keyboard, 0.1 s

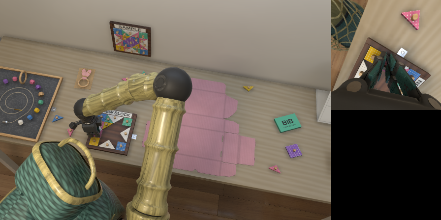R -283 1412 630, 0 100 0, -7 0 100, 10. Base. Camera 2251, 3 88 47, 100 -3 0

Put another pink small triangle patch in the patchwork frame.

> a1 f1 x4
